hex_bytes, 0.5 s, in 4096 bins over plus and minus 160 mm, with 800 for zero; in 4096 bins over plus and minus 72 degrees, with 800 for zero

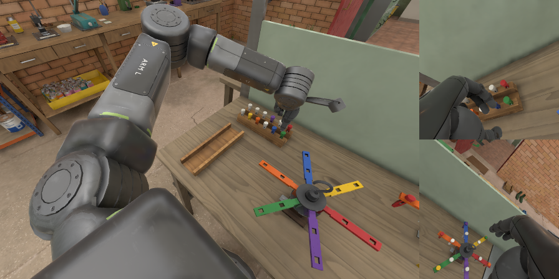R 494 79 11, 0 100 0, 71 0 71, 96, tips 15 -12 123, 21 106 124, 4 106 125, -13 107 122, -28 104 102. L 254 414 428, 0 100 -1, -51 -1 -86, 28, tips 15 -25 124, 24 -69 126, 6 -68 125, -10 -40 66, -21 -39 59. Base. Head 45 48. Camera 589, -1 75 66, 100 2 0

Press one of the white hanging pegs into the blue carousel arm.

80480180080080080000080080080080080080080080080080080080080080080050A42DA358027F77F3B7080080080080080C800800800800800800800800800800800800800800800
